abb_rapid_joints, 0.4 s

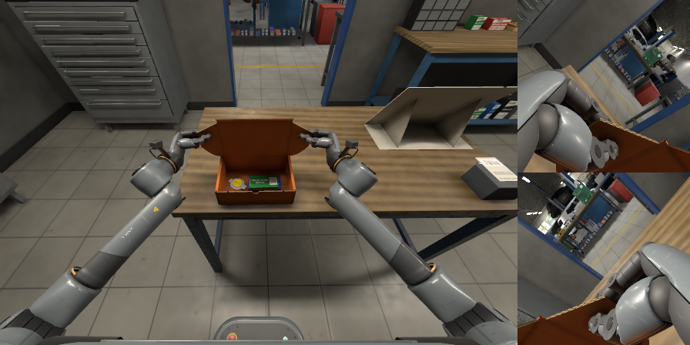R joints 7 38 -26 108 -9 -19 139, 643 -150 991, 55 83 -9, 83 -55 -11, 0, tips 16 36 124, 24 50 125, 6 54 124, -13 57 122. L joints 5 40 -23 109 -2 -18 133, 638 173 991, 54 -84 -9, -83 -55 12, 0, tips 17 -38 123, 24 -52 125, 6 -55 125, -14 -60 121. Torso joints 638. Base. Head 0 49. Camera 126 1 1391, 66 0 -75, 0 -100 0
T_ROB_R: MoveAbsJ [7.5,38.2,-25.9,107.8,-9.1,-18.9,139.2], vmax, fine, tool0;
T_ROB_R: g_MoveTo 0.0;
T_ROB_R: Set_thumb [16.3,35.7,123.5];
T_ROB_R: Set_index [23.7,49.9,124.7];
T_ROB_R: Set_middle [5.6,53.8,124.2];
T_ROB_R: Set_ring [-13.5,57.2,122.2];
T_ROB_L: MoveAbsJ [5.3,39.8,-23.2,109.4,-2.1,-17.8,133.5], vmax, fine, tool0;
T_ROB_L: g_MoveTo 0.0;
T_ROB_L: Set_thumb [16.9,-37.7,122.6];
T_ROB_L: Set_index [23.9,-51.7,124.7];
T_ROB_L: Set_middle [5.6,-55.5,125.0];
T_ROB_L: Set_ring [-13.7,-60.3,121.5];
Set_torso [638.1];
Set_base [0.0,0.0,0.0];
Set_head [0.1,48.7];

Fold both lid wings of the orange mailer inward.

T_ROB_R: MoveAbsJ [5.8,27.8,-28.0,114.7,-22.0,-43.7,141.1], vmax, fine, tool0;
T_ROB_R: g_MoveTo 0.5;
T_ROB_R: Set_thumb [18.0,46.4,120.2];
T_ROB_R: Set_index [23.7,46.3,122.9];
T_ROB_R: Set_middle [5.6,51.8,123.1];
T_ROB_R: Set_ring [-13.5,51.2,119.2];
T_ROB_L: MoveAbsJ [3.0,25.5,-24.0,115.8,-18.6,-41.5,134.7], vmax, fine, tool0;
T_ROB_L: Set_thumb [18.0,-45.8,119.9];
T_ROB_L: Set_index [24.0,-47.3,123.1];
T_ROB_L: Set_middle [5.6,-50.2,122.9];
T_ROB_L: Set_ring [-13.5,-57.3,120.4];
